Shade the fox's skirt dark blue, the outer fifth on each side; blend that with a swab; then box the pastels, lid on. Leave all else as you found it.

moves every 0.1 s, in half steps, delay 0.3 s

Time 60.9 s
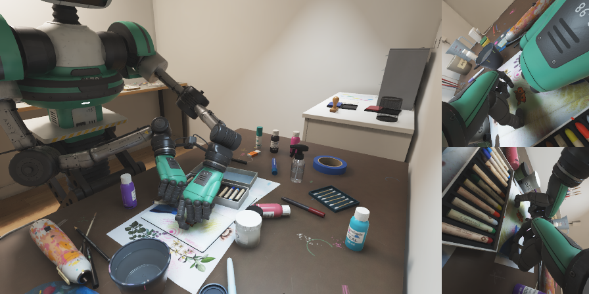C522 R466601393471591471571500429000t518537606i519553608m506545563r489543556l478542551e384572396 L487602378500600498557502582036t514488612i515418614m506456574r490460566l478461560e477547475

hold
Li501496502
hold
hold
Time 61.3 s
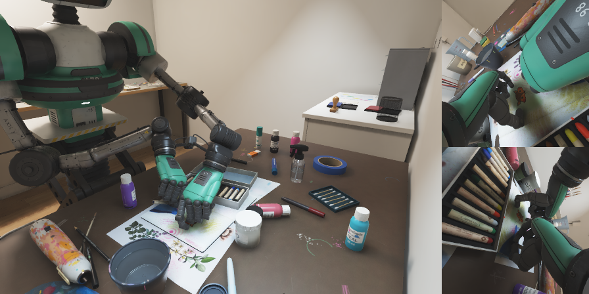C522 R466601394471591471571500429000t518536606i519553608m506545563r489543556l478542551e384572397 L487602378500600498557502582036t514488612i515418614m506456574r490460566l478461560e477547475

hold
hold
hold
hold
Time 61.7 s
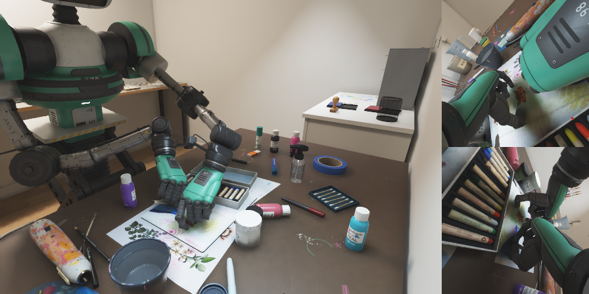C522 R466601394471591471571500429000t518536606i519553608m506545563r489543556l478542551e384572397 L487602378500600498557502582036t514488612i515417614m506456574r490460566l478461560e477547475

hold
Lt499502501
Li500496502
hold
